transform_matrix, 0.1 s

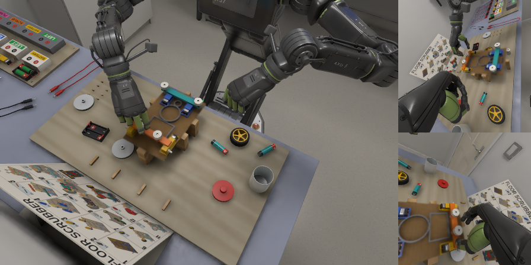R 604 -33 987, 0 0 -100, 58 81 0, 42, tips 15 18 124, 24 75 125, 6 76 125, -10 40 66, -22 38 59. L 455 202 1045, -1 0 -100, -71 71 1, 0, tips 17 -40 106, 20 -52 107, 7 -44 68, -10 -41 60, -22 -40 55. Base. Camera 912 334 1639, -47 -26 -85, -51 86 2
right matrix: -0.814 0.581 -0.004 0.604 0.581 0.814 -0.002 -0.033 0.002 -0.004 -1.000 0.987; gripper: 0.042; thumb: 0.015 0.018 0.124; index: 0.024 0.075 0.125; middle: 0.006 0.076 0.125; ring: -0.010 0.040 0.066; little: -0.022 0.038 0.059
left matrix: -0.708 -0.706 -0.007 0.455 -0.706 0.708 0.002 0.202 0.004 0.006 -1.000 1.045; gripper: 0.000; thumb: 0.017 -0.040 0.106; index: 0.020 -0.052 0.107; middle: 0.007 -0.044 0.068; ring: -0.010 -0.041 0.060; little: -0.022 -0.040 0.055
base: 0.000 0.000 0.000

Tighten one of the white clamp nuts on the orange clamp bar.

right matrix: -0.819 0.574 -0.005 0.605 0.574 0.819 -0.003 -0.031 0.002 -0.005 -1.000 0.974; gripper: 0.031; thumb: 0.016 0.027 0.123; index: 0.023 0.071 0.125; middle: 0.006 0.071 0.124; ring: -0.010 0.040 0.065; little: -0.021 0.039 0.059
left matrix: -0.708 -0.706 -0.008 0.455 -0.706 0.708 0.001 0.202 0.004 0.006 -1.000 1.045; thumb: 0.018 -0.042 0.105; index: 0.020 -0.050 0.106; ring: -0.010 -0.042 0.060; little: -0.021 -0.040 0.054
